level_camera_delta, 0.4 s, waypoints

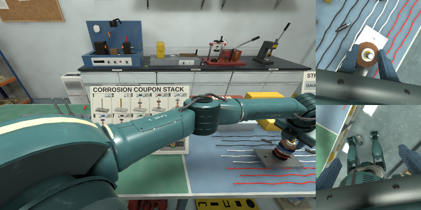R 292 52 55, 0 100 0, 72 0 -69, 110. L 503 381 320, 46 87 17, 34 1 -94, 37. Base. Head 44 34. Camera 501, 0 56 83, 100 0 0

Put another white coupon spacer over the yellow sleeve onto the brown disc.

R500500500 L498463502500500500500 B500500500
